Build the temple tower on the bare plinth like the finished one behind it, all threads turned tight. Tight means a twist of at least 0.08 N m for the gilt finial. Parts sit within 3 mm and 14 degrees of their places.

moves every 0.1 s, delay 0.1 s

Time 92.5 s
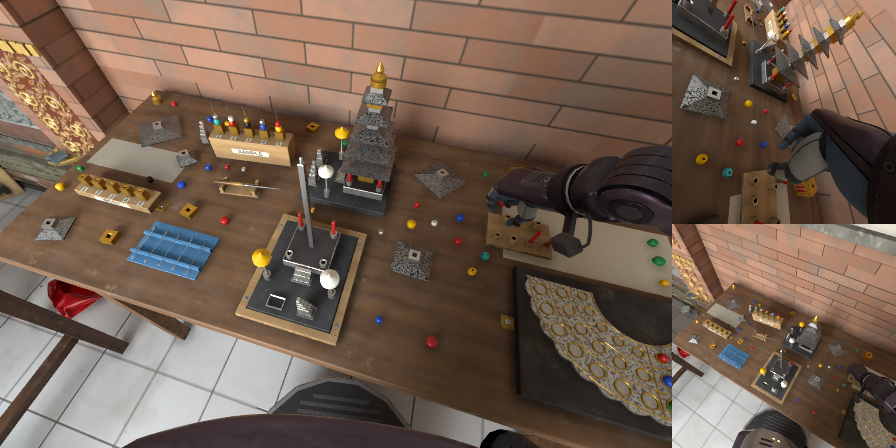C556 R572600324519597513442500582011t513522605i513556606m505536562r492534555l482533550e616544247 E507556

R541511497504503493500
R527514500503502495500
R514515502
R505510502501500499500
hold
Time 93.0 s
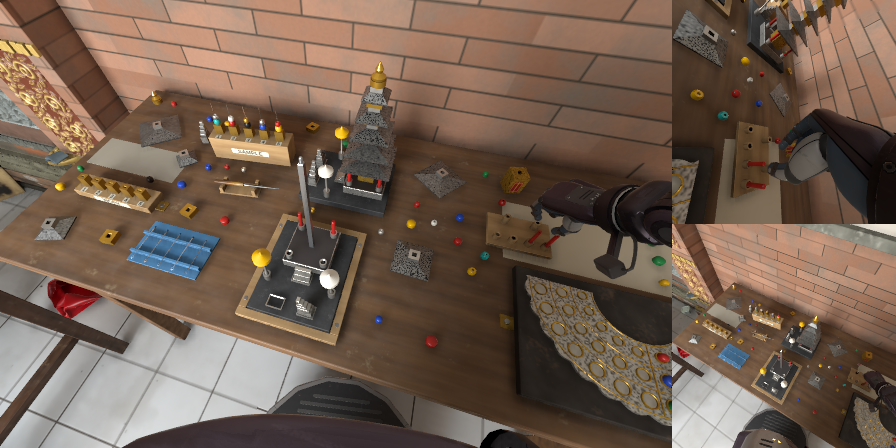C556 R591606323528594519445500584011t513522605i513556606m505536562r492534555l482533550e617549237 E507556

hold
hold
R499500500
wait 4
R499499501
hold
hold
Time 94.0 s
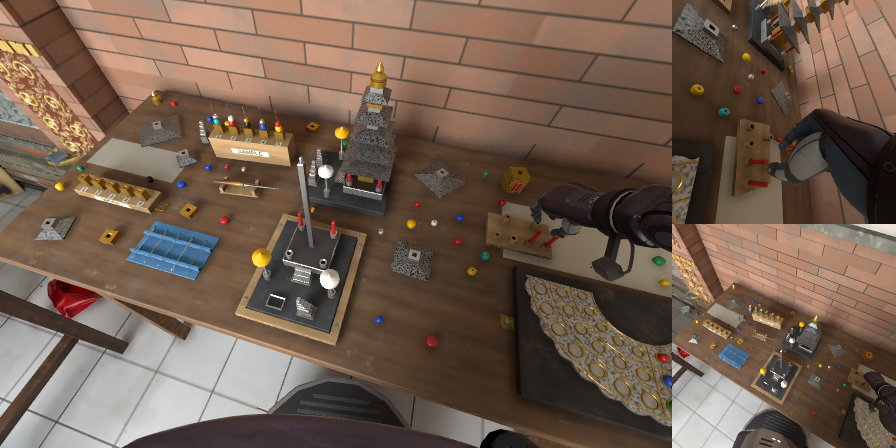C556 R591607323528594519445500584011t513522605i513556606m505536562r492534555l482533550e617549237 E507556

hold
R500506501
R502512502
R504517503
R504519504
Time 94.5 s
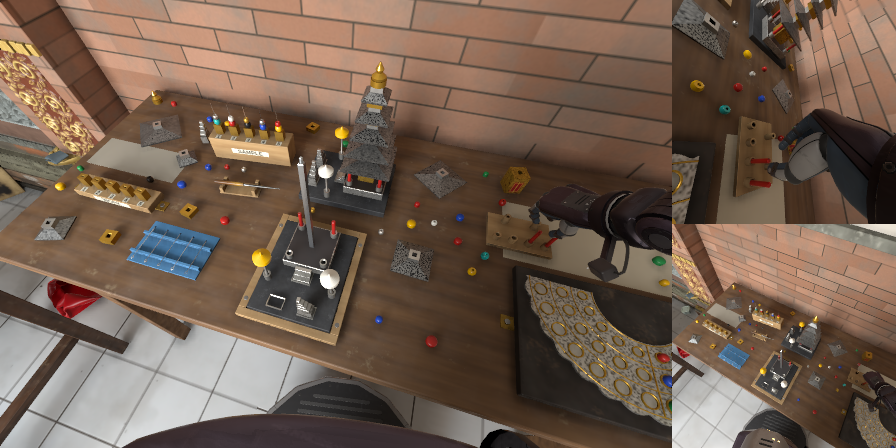C556 R592610324528594519445500584011t513522605i513556606m505536562r492534555l482533550e617549238 E507556

R504516504
R503512502
R501506501
hold
hold
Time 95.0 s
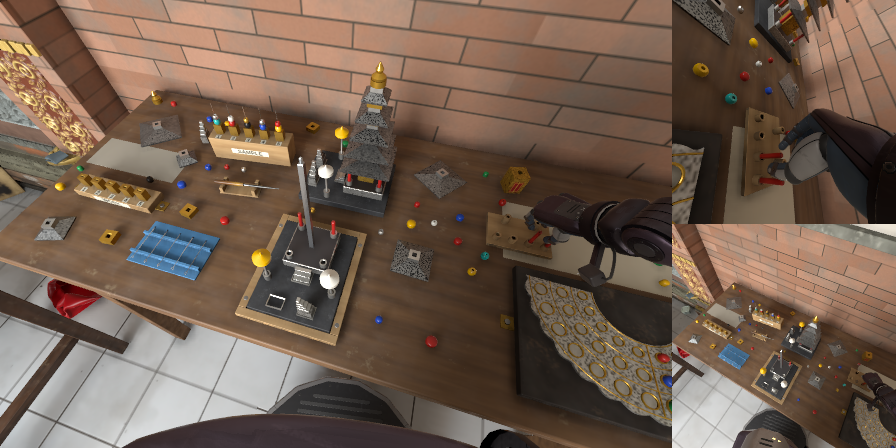C556 R594616325528594519445500584011t513522605i513556606m505536562r492534555l482533550e617549241 E507556

hold
Rt500506500i500494500
hold
Rt500506500i501494500
Rt500506500i501493500
Rt500506500i501494500
Rt500506499i501493499
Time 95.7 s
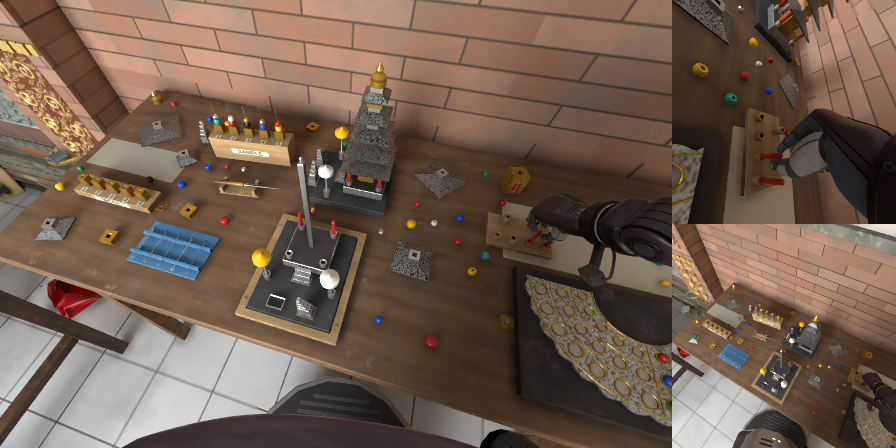C556 R594616325528594519445500584001t513529605i513549606m505536562r492534555l482533550e617549241 E507556

Rt500503499i500496499
Rt501504498i501495498m500500499r500500499l500500499
Rm500500498r500500498
Rl500501498
Rt500504499i500496499m500500498
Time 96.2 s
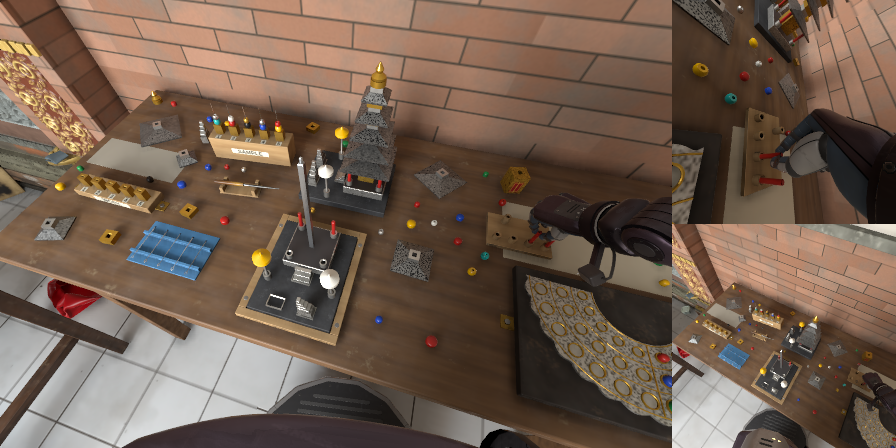C556 R594616325528594519445500584000t513531605i514546606m505536561r492534554l482533549e617549241 E507556

hold
hold
R499492500
R498485500
R497477500500499499500
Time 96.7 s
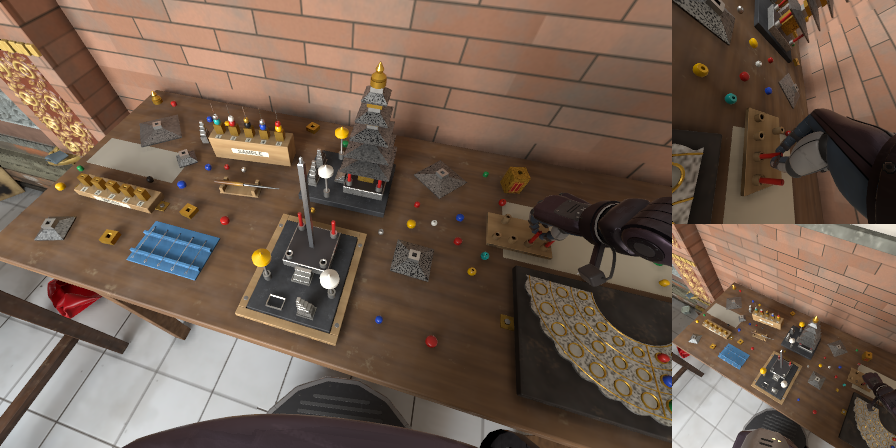C556 R594614325528594519445500584000t513531605i513547606m506536560r492534553l482534548e617549240 E507556

R494473499
R485467499500497499500
R474464498500494499500
R462464498499492499500
R455466497499492499500
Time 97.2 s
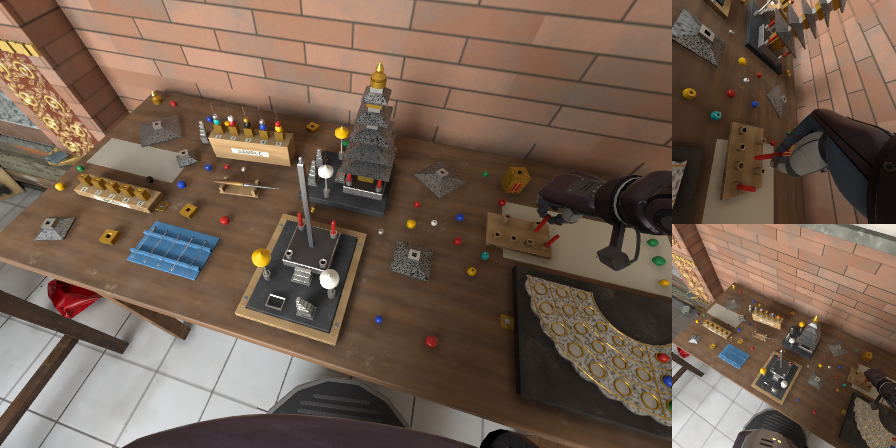C556 R589601325529594520441500581000t513531605i513547606m506536560r492534553l482534548e617548238 E507556

R450469497499492499500
R449472497499491499500
R447474496499491500500
R447476496499491500500
R446477495500491500500
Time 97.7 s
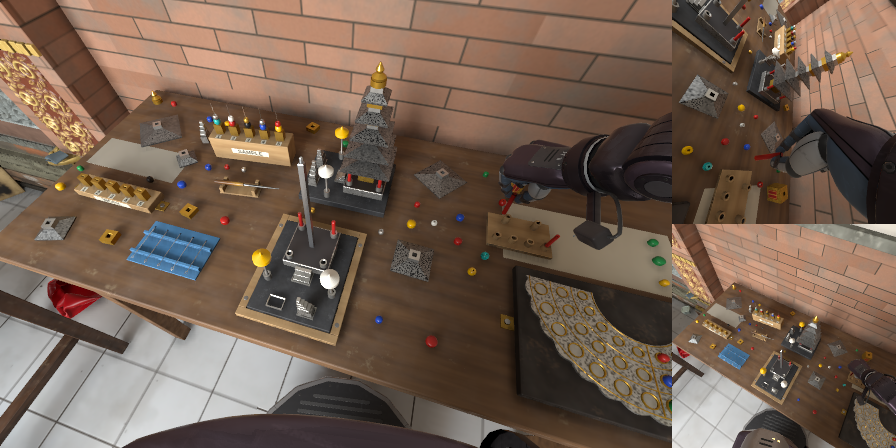C556 R565586323527593523430503572000t513531605i513547606m506536559r492534553l482534548e615541249 E507556

R446477495500491500500
R446478494500491500500
R446478492500491499500e477472535
R446478491501492499500e473470534
R446478490501492498500e469469533
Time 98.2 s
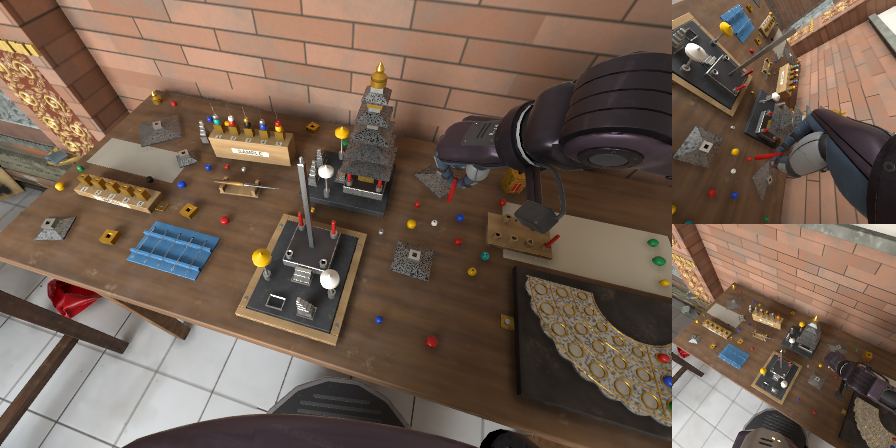C556 R539575321524593527420503560000t513531605i513547606m506536559r492534553l482534548e607529267 E507556

R446479489502492498500e464471532
R446480488503492498500e461471529
R445483487503492499500e457473527
R445487487503492499500
R446495489503492499500
